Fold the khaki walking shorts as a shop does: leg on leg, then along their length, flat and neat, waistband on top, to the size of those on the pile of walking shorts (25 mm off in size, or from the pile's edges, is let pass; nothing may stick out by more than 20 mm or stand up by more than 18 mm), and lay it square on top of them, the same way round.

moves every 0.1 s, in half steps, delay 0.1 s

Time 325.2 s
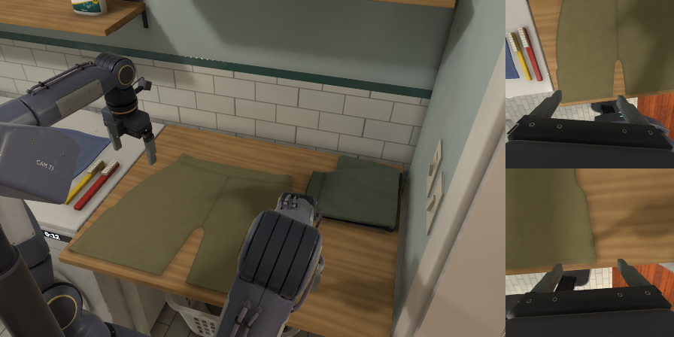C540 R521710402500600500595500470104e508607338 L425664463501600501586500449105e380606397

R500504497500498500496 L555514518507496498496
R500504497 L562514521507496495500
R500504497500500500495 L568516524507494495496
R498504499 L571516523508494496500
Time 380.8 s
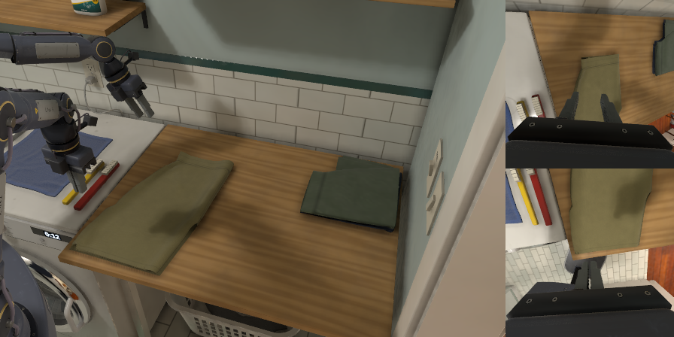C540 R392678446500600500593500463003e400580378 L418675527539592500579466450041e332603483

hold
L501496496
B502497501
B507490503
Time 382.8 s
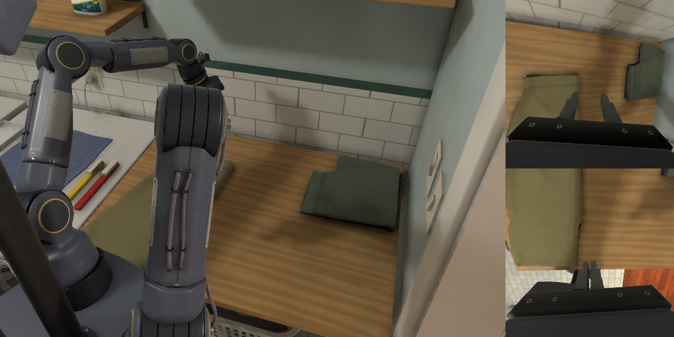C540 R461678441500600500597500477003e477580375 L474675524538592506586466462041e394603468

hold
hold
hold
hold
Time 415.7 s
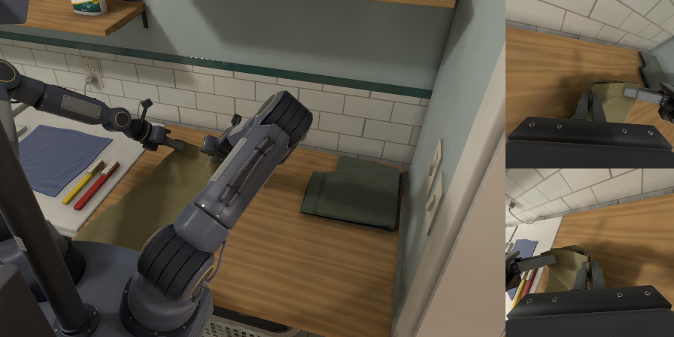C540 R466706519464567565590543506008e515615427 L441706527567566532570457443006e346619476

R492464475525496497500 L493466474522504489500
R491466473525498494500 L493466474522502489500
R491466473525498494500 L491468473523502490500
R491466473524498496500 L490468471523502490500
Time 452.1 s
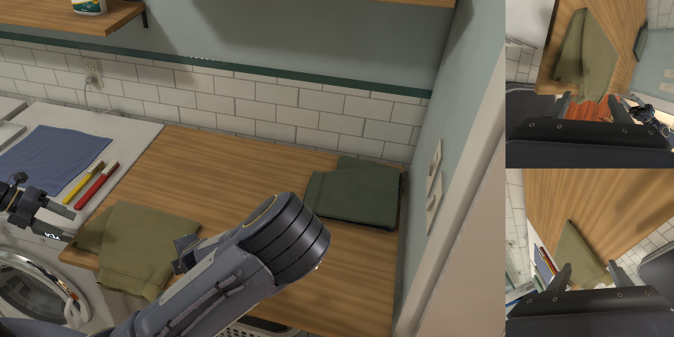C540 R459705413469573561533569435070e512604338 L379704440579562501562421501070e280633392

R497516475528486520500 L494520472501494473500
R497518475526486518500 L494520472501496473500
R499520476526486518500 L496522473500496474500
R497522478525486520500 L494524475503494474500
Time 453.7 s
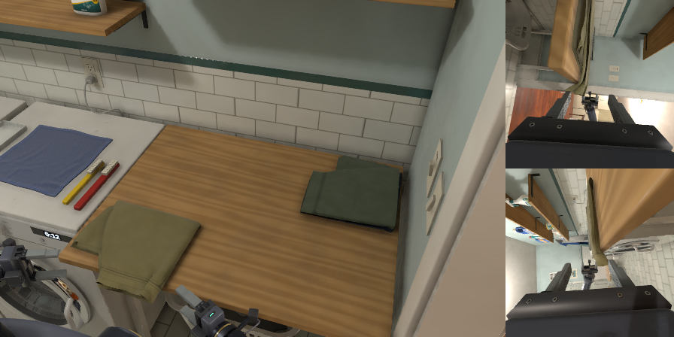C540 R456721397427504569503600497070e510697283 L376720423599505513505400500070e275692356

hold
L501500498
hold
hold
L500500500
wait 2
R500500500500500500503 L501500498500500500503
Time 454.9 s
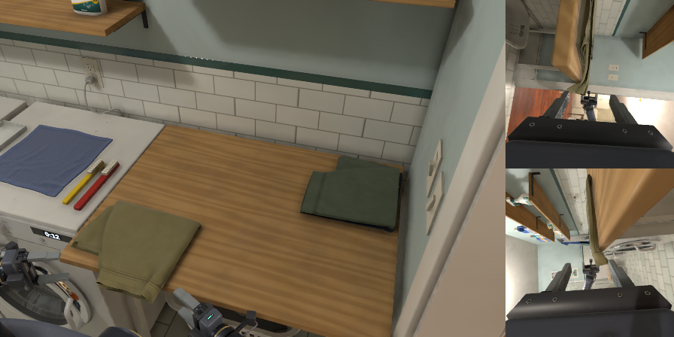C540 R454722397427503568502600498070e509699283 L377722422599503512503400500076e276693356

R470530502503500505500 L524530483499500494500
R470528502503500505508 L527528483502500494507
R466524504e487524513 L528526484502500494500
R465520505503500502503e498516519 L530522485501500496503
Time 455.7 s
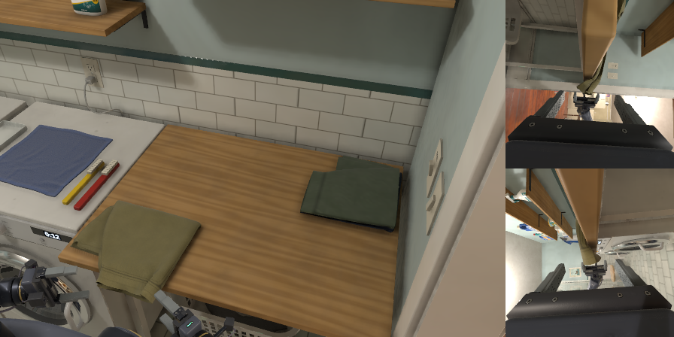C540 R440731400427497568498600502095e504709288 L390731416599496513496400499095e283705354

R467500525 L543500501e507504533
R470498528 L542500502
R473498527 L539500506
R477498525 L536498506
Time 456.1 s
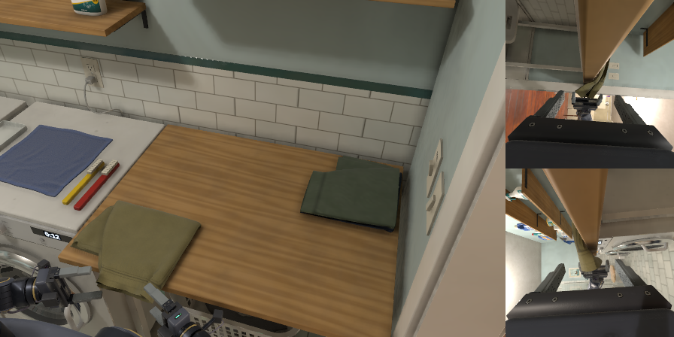C540 R434731405427497568498600502095e505712295 L399731417599497513497400499095e285707359

R483500522 L529498508
R486500517 L523498506
R490500513 L518498504
R493498509 L510500503
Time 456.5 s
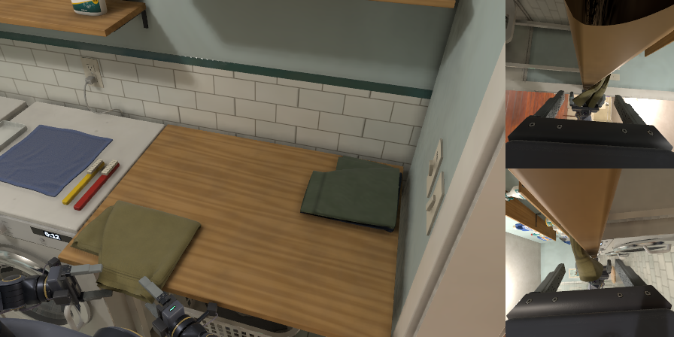C540 R430731410427497568498600502095e505714300 L404731418599497513497400500095e288710364

L504500501
hold
hold
R500498497500500500492 L500498497500500500493
R500498497500498500484 L498496499500500500485
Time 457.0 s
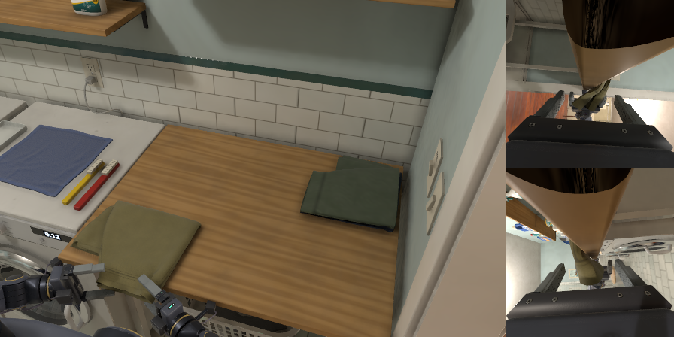C540 R429731411427497568498600502095e505715302 L405731419599497513497400500095e288710365

R500496497
R500496500500500500477 L500496500500500500478
R498494499
R498494499502500501492 L500496497500500500492
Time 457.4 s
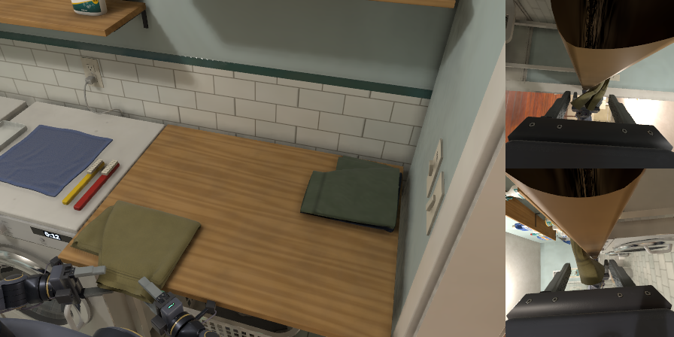C540 R429730411427497568498600502072e505715302 L405731419599497513497400500072e288710365

hold
R501496498500500500492 L500498497500500500492
R501496498 L500498497
R500496497500500500492 L500496497500500500492
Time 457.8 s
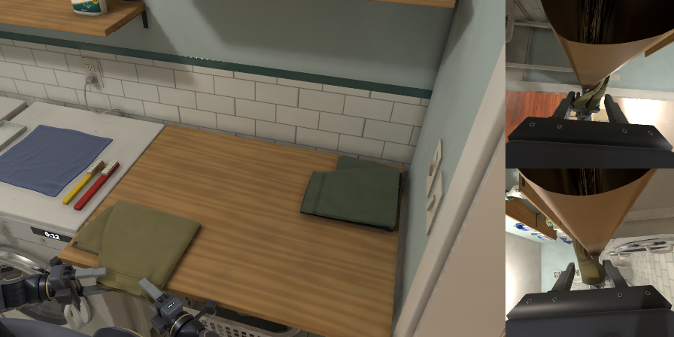C540 R429729411426497568497600502056e505715302 L405731418599497513497400500056e288710365

R498496499
R498496499500500500492 L500496500500500500492
R500494500 L500496500
R501496498500500500492 L500496500501500498490
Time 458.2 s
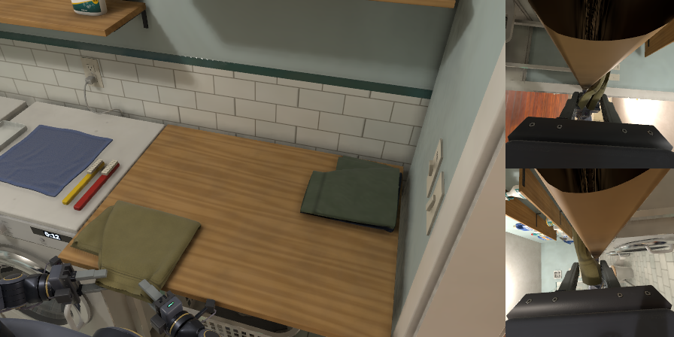C540 R429729411426497568497600502040e505714302 L405730418599497513497400500040e288710365

R501496498 L498496499501500498490
R500496497502500501497 L498498499500500500497
R500496497503500502500 L500496497500500503500
R500496500505500507496e493508499 L501496498499500504497
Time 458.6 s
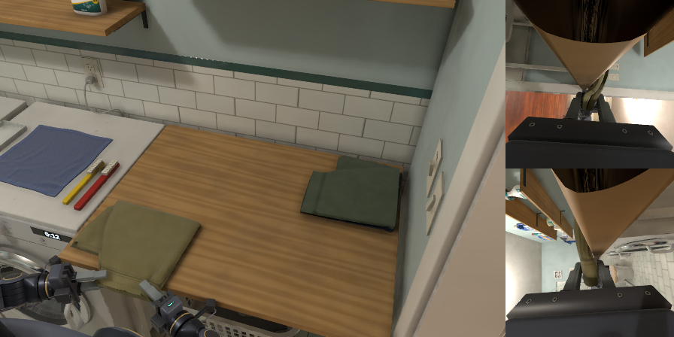C540 R429728410426496568497600503029e506714302 L405730418599497513497400500027e288710365

R500496500508500509500e489512501 L501496498498500509500
R498496499511500512497 L498496499498500512497
R500496497515500517500e473524499 L498498499498500516500
R500496497518500519497e486516512 L498498499498500519497
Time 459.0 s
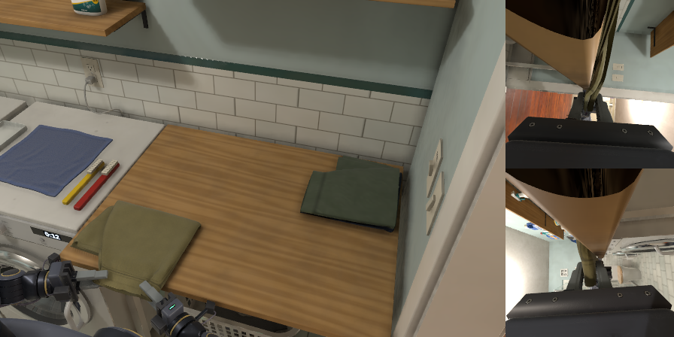C540 R429727410427486567490599509022e503717301 L405729418599503513503400501021e285706368

R500496500518500519500e502506527 L500496500499500520500
R500496500516500518497e508502535 L498496499499500520497
R501496498515500517500e510500536 L498496499498500519500
R501498498514500514496e509500533 L498496499498500519497
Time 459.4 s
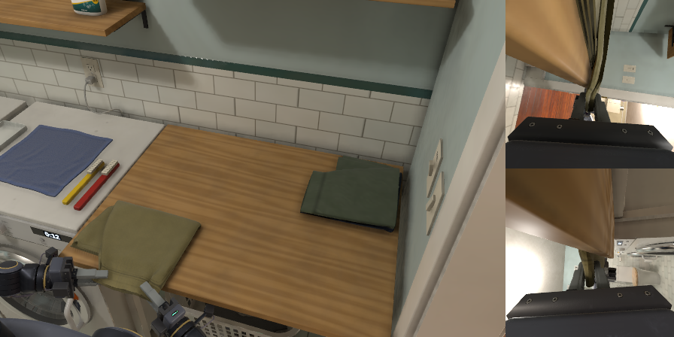C540 R429727411430471565478596519016e502719306 L405729418598516513516401502015e281696376

R501498498511500512500e508500529 L498496499498500516500
R501498498507500508496e505500519 L498496499499500514497
R501498498502500501500e510492513 L498496499498500512500
R501500498497500498494e517486508 L498496499499500507497
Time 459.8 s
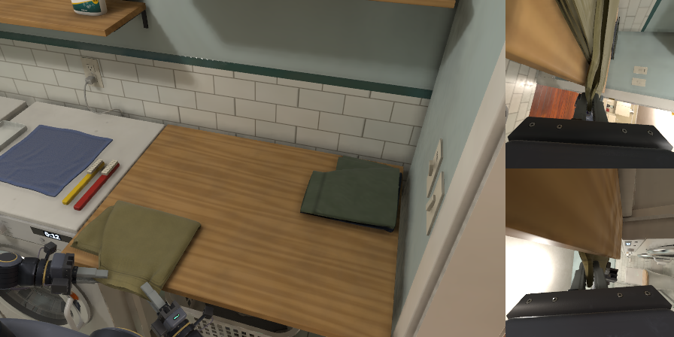C540 R430727411433460562470591527012e503719311 L405728418595529512528404503010e280685386

R500500497493500492500e522478505
R501500496490500490495
R502498497487500487495 L498496499
R502500497486500486495
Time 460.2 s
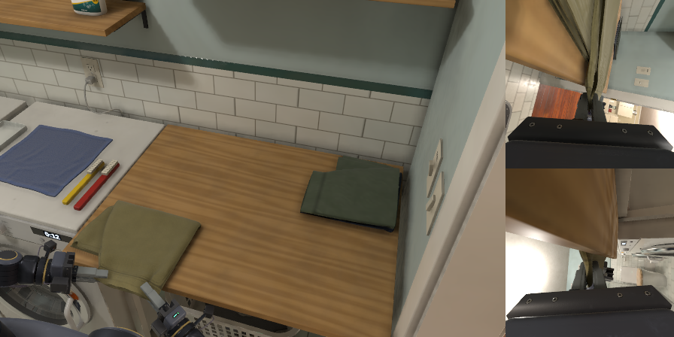C540 R430727411431465563474594523010e507715312 L405728419594530512530405504006e280682388

R502500497485500483500 L497496500
R502500497485500483500
R502500497484500482500 L496498499
R502500497482500481500 L496498499
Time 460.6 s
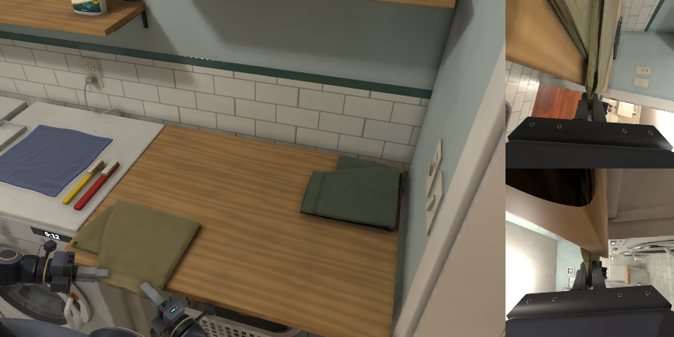C540 R430727411428480566485598513008e512709312 L405727419595530512530405504006e280682388

R505500497481500479500
R505500497479500478500
R505500497487500484500
L494498501
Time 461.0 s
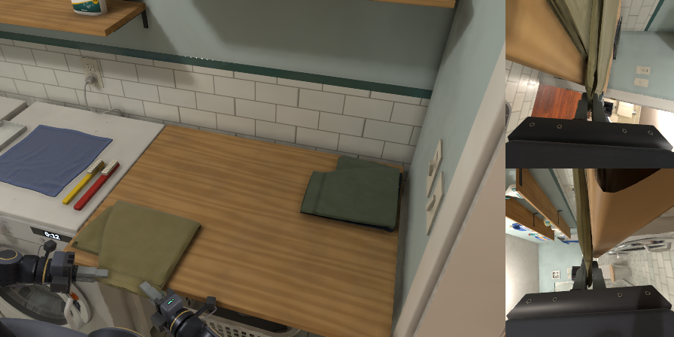C540 R430727410426501567501600499008e518701313 L405727418595530512530405504006e280682388

R504500498498502499500
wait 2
R504498495
R504498495500500500508 L494500501500500500509
R505502497 L494502501
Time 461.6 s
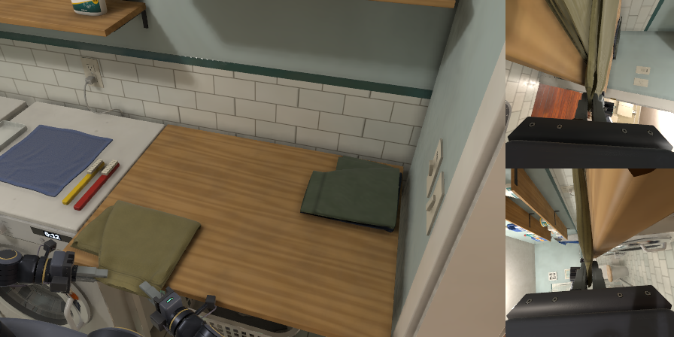C540 R430727411426503567502600498008e519700314 L405727418595530512530405504006e280682388

R504506498500502500523 L496504502501498498525
R502506497 L497506500
R500506497501500498516 L498506499501500496540
R501504498 L498504499
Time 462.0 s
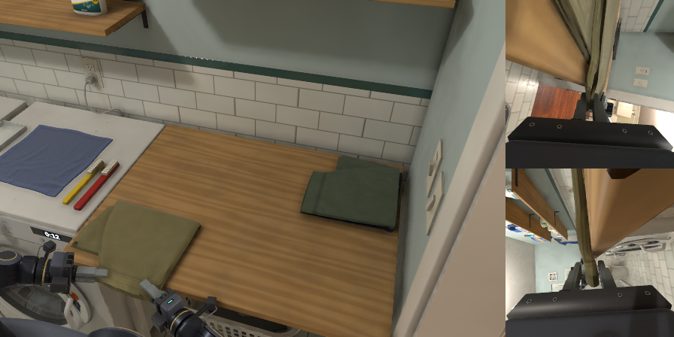C540 R430728410427503568502600498031e519700313 L404728419595529512529404504017e280683387

R501504498498500499517 L498502499501500496531
L498502499501500496500
R500502497500502500510 L497502498501500496511
R502500497 L497500498501500496500
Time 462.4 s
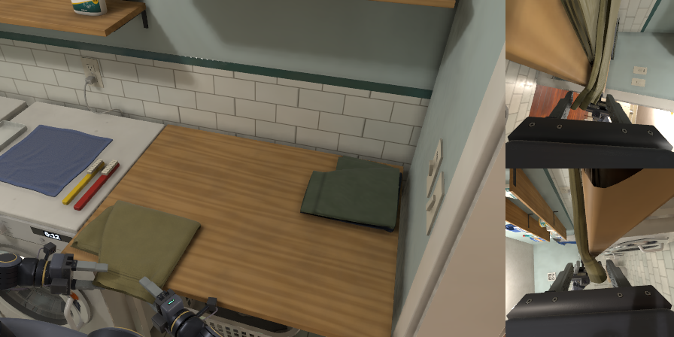C540 R430729410427504568503600497062e519700313 L404729419596526512526404503062e280687384

R505500494501500498500 L494500498501500496500
R510498490 L487498497501500496500
R515498484498500499500 L477496497501500496500
R523498477498500499500 L468496495501500496500
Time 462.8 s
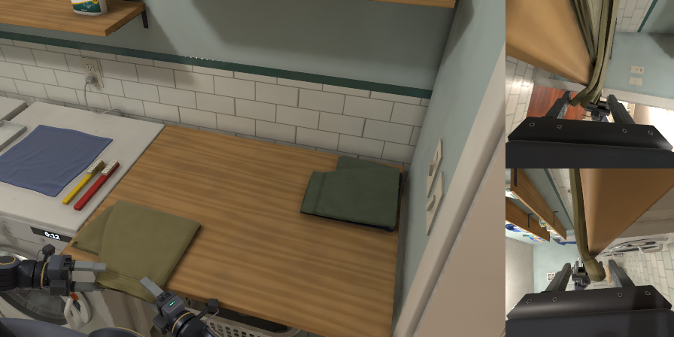C540 R432729409427504568503600498070e519699312 L403729419596523512523403503071e279689380

R528496471498500499503 L462496493501500496503
R532496469498500499500 L457496494501500496500
R532496469498500499504 L455494495501500496500
R532496472497500498500 L457494496501500496500
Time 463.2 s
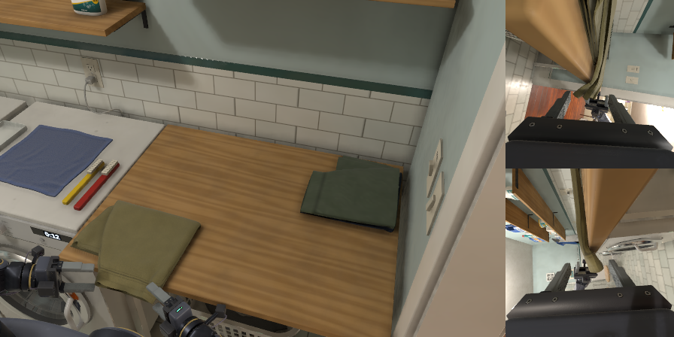C540 R437729404427506568504600496073e522693307 L395728418597520513520402502071e276688372

R533494475 L460494499
R529494480498500496500 L467492499
R525492484498500496497 L473490502
R522486489497500495500 L479486504
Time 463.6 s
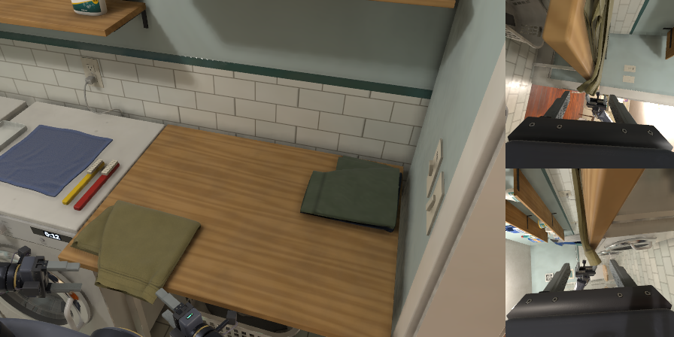C540 R444728399427508568506600494074e524686302 L387727418597519513518402502074e274686365

R521482493493500492500 L482482506500500503495
R519474495492500491500 L483474505499500507500
R517466495490500490500 L485466506497500510492
R517458495489500488494 L487460507498500512500
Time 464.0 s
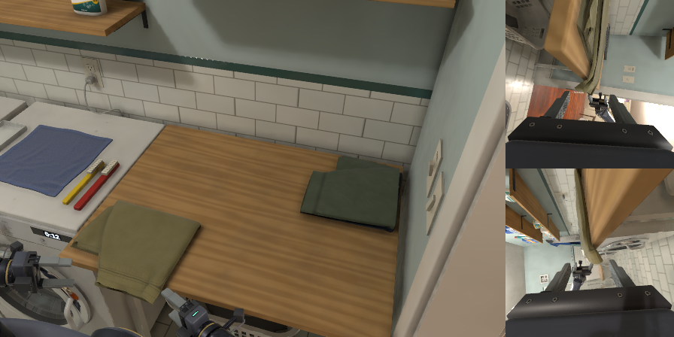C540 R448725398428515568511599490071e527677301 L383724419597521513521402502073e272680364

R518450497486500486492 L487454507499500514497e488428516
R516448500484500485500 L489450507498500516500
R514442501485500483497 L491444508498500519497
R513440503485500483500 L495442509498500519500
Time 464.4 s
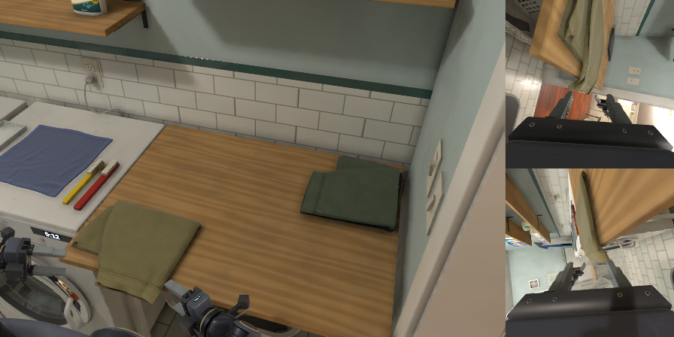C540 R452715397430528565521596480063e530658304 L380715420594531512531405504063e269665368

R512442504485500483500 L495446509498500519500
R506460502489500488500 L498462506498500512500
L499486502499500504500
R501498498
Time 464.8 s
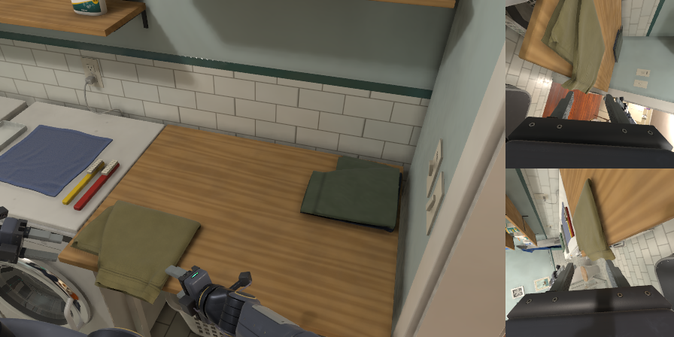C540 R454705398434542562531591472060e528634309 L379705422590542512542409505060e271645373

hold
R500498500501498498500
R498496503502492497500 L499496502496496505500
R497492508501484496500 L495492506491492511500
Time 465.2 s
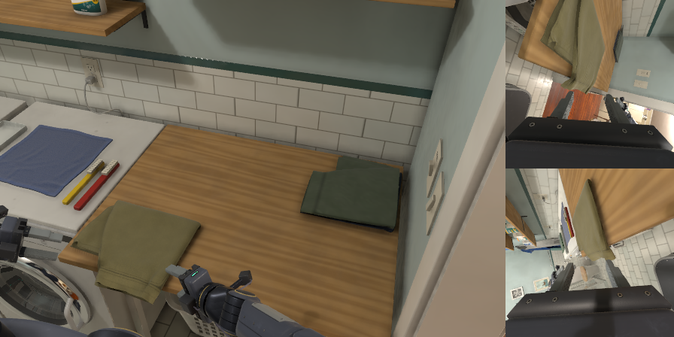C540 R454704398434543561531590471060e528634309 L379704423590543511542410506060e271645373

R496490515502474494500e489448565 L494488511485490519500
R492486519503468490497e483440576 L493486512481488523500
R491486521504464488500 L493486512479486527500
R489486520502464488500 L493488512479484527497
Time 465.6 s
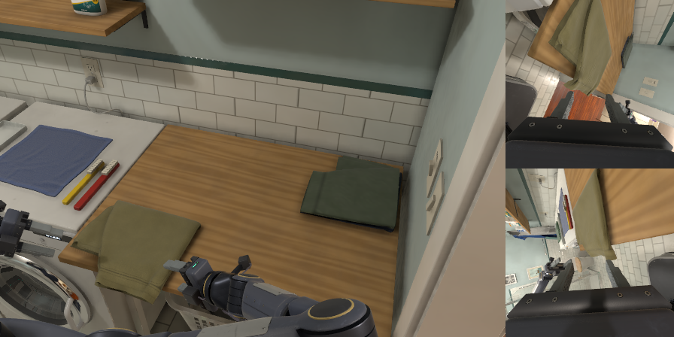C540 R453702401427545551540589478060e526625321 L378702425583554513552416517060e276630378

R489488520502462488500 L492488514479484527500
R488490518503464490500 L493490512480486525500
R485490519504464488500 L493490512480486525500
R483492518504466488500 L494492511480484525500
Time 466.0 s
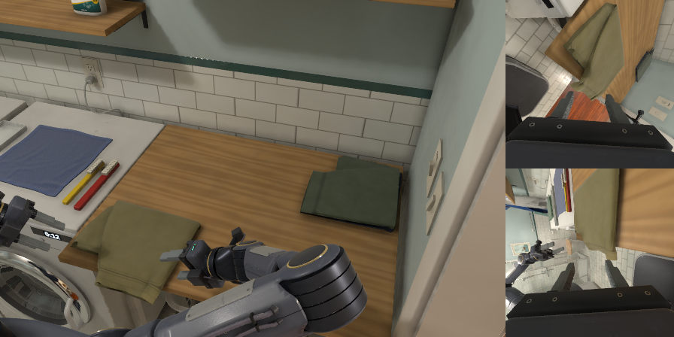C540 R451700406420551531551586492057e522618335 L377700428570570511563431535060e289609383

R483492518503464490500 L493492512480484525500
R483494518503464490500 L493492512479484524500
R481494518503464490500 L493494512477486525500
R479496517503464487497 L494496511479486527500
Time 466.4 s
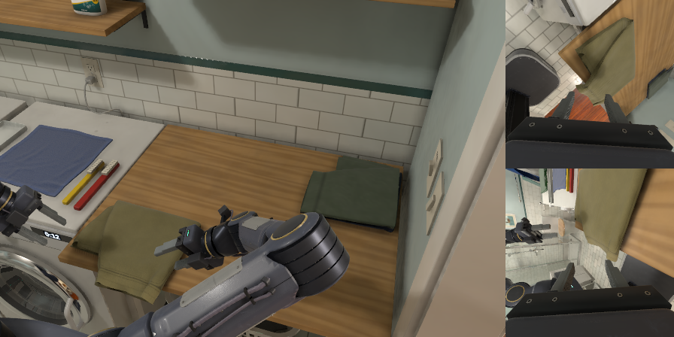C540 R448699410418556512557582508057e517616347 L376699430556583507569449552057e304595386

R480496515503464487500 L494496511479484527500
R479498514503464490500 L494498508479484527500
R477498513503464490500 L495498509479484527497
R477500513503464490500 L495500509479486527500
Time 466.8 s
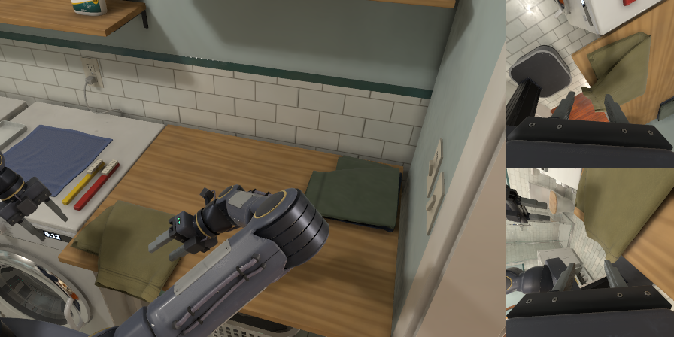C540 R444698413422562495560577523054e512616359 L375698433541591500570469564057e315590390

R474500513504464488500 L494500511480486525500
R474502513504464488500 L495502509480484525500e529514538
R472504513504464488500 L495504509479484527500
R472506513502464488497 L497506508479484527500
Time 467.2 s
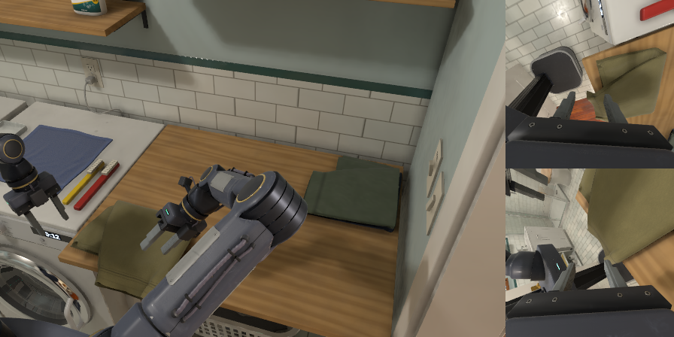C540 R439698417432569475557571542054e505617370 L373699435522597487565495575054e322591397

R469506514502464488500 L498506509479486527500
R469508514503464490500 L497508508480486525497
R466508514504462488500 L497510508479484527497
R466510514504464488500 L497510508479484527500
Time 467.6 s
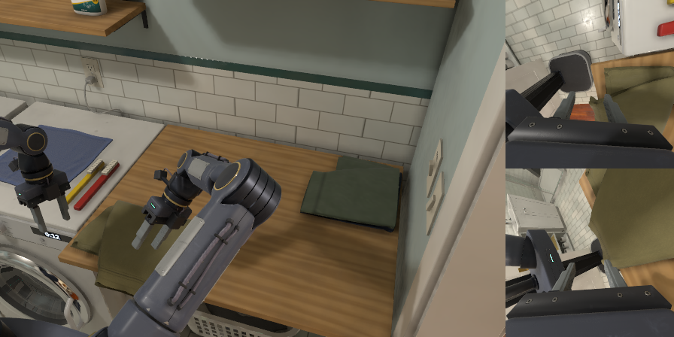C540 R433700420446574460549566557053e495620381 L373700438506596474556518581054e329595406

R464510513504464488500 L499510507477484525500
R466512511503464490500 L499512507479486524500
R467512512503466490500 L498512506481486523500
R468512511502470491500 L498512506483488522500
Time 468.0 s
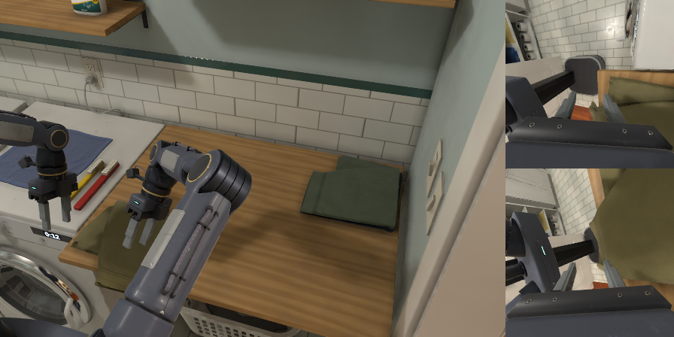C540 R425702423465579450538561570051e482623391 L372703440493591459541540582051e337602415

R473510509503474492500 L499510504485490519500
R478510505503480492500 L500510503489492514500
R483506502502484494500 L500506500491492511500
R489504501501490496500 L500504500494496508500
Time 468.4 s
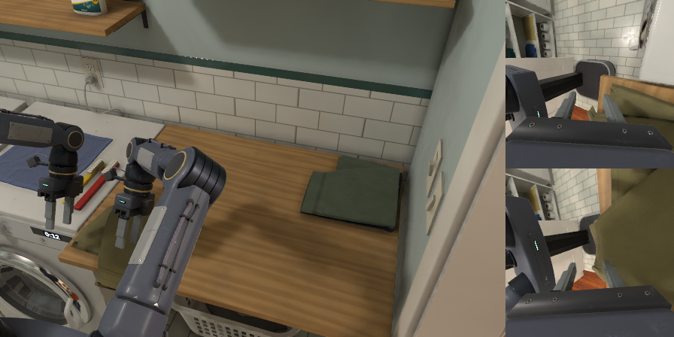C540 R420705425478581446528558577051e471626397 L372705441485585449529553580051e344608421

hold
R498500499500498500500
hold
hold
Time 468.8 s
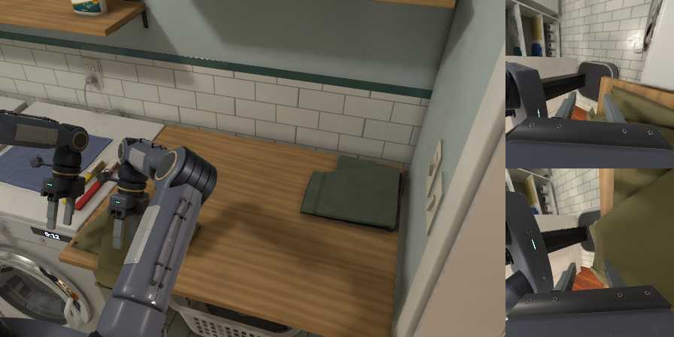C540 R418706426483582446525557578051e468627398 L372706441483582445525557578051e345610422

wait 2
B503499500
B511496500
B524491500
B537486499
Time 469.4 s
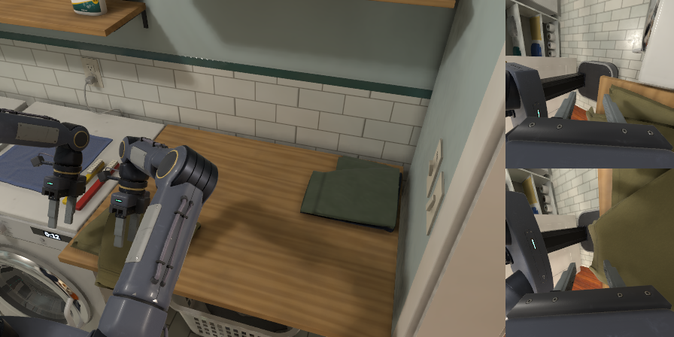C540 R419705428484582446524557579051e469627399 L373706443483582446525557578051e346610424

B548482499
B555480499
B559479499
B561478499
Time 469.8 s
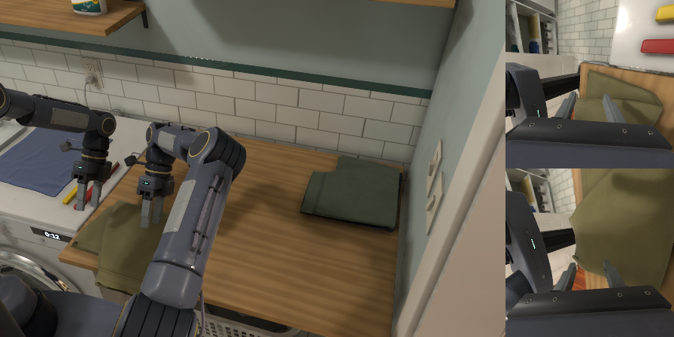C540 R433706445483582445524557578051e481627415 L387706461482582445525557578051e358611439

B561477499
B556479499
B550481498
B539486499
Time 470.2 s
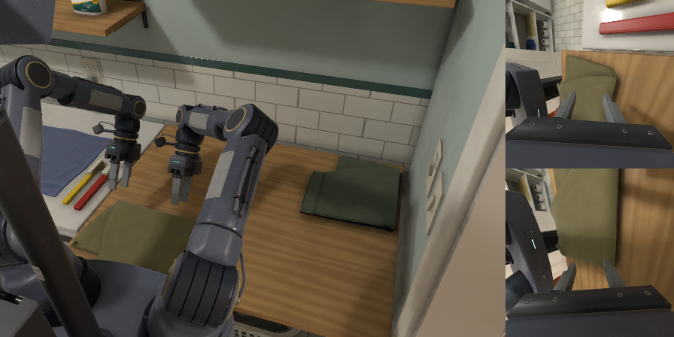C540 R450706466483582445525557578051e498627435 L403706481482582446525557578051e375610460

B528490499
B515495500
hold
hold
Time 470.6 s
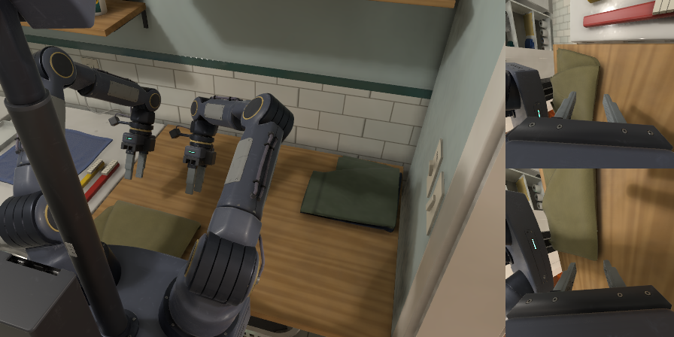C540 R456706474483582445525557578051e506626445 L410706490482582446526557578051e383610470

hold
hold
hold
hold
